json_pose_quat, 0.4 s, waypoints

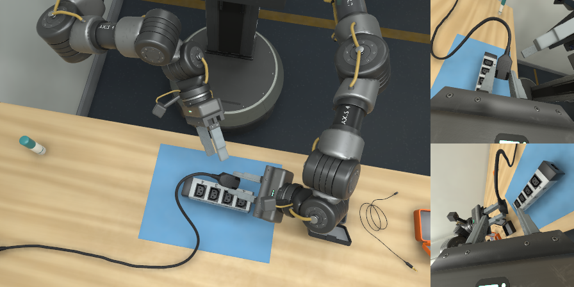R 630 67 182, 72 46 -52, -30 -47 -83, 62. L 683 124 144, -20 -82 -53, -97 10 21, 29. Camera 850 109 955, -30 -6 -95, -18 98 0
{"right": {"position": [0.630, 0.067, 0.182], "rotation": [0.398, -0.808, 0.329, -0.285], "gripper": 0.062}, "left": {"position": [0.683, 0.124, 0.144], "rotation": [0.415, 0.622, -0.616, 0.250], "gripper": 0.029}}

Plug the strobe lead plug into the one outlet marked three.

{"right": {"position": [0.674, 0.092, 0.151], "rotation": [0.371, -0.817, 0.329, -0.294], "gripper": 0.042}, "left": {"rotation": [0.415, 0.621, -0.616, 0.250], "gripper": 0.020}}
